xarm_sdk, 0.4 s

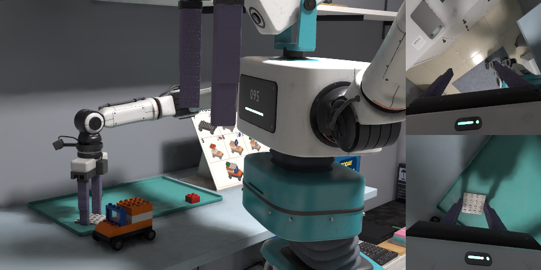R 445 -415 16, 0 0 -100, -49 -87 0, 63. L 372 427 428, 0 0 -100, 0 -100 0, 128. Base. Camera 537 1010 507, -26 -95 -18, -96 27 2
right.set_servo_cartesian([445.5, -414.7, 16.3, -180.0, 0.2, -29.3])
right.set_gripper_position(417)
left.set_servo_cartesian([372.1, 426.9, 428.1, 180.0, -0.1, 0.1])
left.set_gripper_position(850)
base.move(0.0, 0.0, 0.0)

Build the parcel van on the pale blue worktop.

right.set_servo_cartesian([445.5, -414.6, 53.0, -180.0, 0.2, -28.1])
right.set_gripper_position(350)
